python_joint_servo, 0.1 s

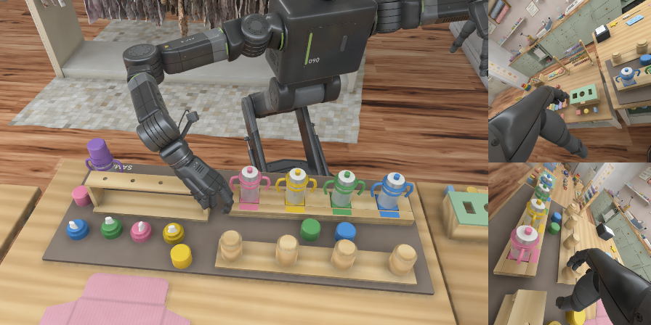R joints 63 85 -54 89 114 -66 -47, 449 -464 136, 1 0 -100, 70 71 1, 65, tips 15 7 125, 24 86 125, 6 86 125, -10 40 66, -21 39 59. L joints 117 64 -64 127 91 -103 62, 374 243 351, 0 0 -100, -100 0 0, 96, tips 15 12 123, 21 -106 124, 4 -106 125, -13 -107 122, -28 -104 102. Torso joints 233. Base. Camera 1028 -556 855, -67 20 -71, 30 95 -1
right.servo_j([1.101, 1.480, -0.947, 1.557, 1.981, -1.156, -0.821])
right.gripper.move(0.065)
right.move_thumb(0.015, 0.007, 0.125)
right.move_index(0.024, 0.086, 0.125)
right.move_middle(0.006, 0.086, 0.125)
right.move_ring(-0.010, 0.040, 0.066)
right.move_little(-0.021, 0.039, 0.059)
left.servo_j([2.037, 1.109, -1.120, 2.208, 1.594, -1.806, 1.075])
left.gripper.move(0.096)
left.move_thumb(0.015, 0.012, 0.123)
left.move_index(0.021, -0.106, 0.124)
left.move_middle(0.004, -0.106, 0.125)
left.move_ring(-0.013, -0.107, 0.122)
left.move_little(-0.028, -0.104, 0.102)
torso.move(0.233)
base.move(0.000, 0.000, 0.000)

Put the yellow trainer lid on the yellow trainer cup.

right.servo_j([1.079, 1.463, -0.934, 1.353, 2.056, -1.266, -1.075])
right.gripper.move(0.064)
